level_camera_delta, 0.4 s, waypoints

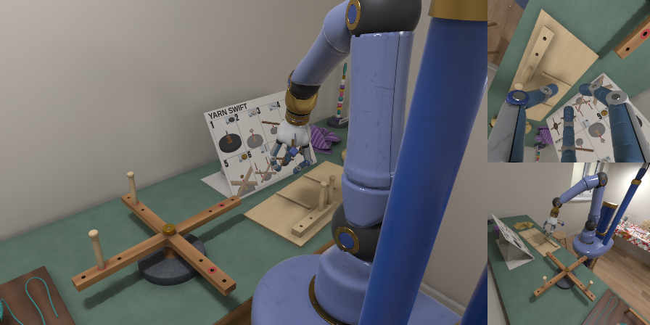R 124 461 855, -6 97 22, -79 -19 59, 39, tips 0 -28 147, 24 13 147, -24 14 146. Base. Camera 1471, 0 47 88, 100 -1 0

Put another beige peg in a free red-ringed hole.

R603524511477484491499t500499500i500500500m500500500 B500500500
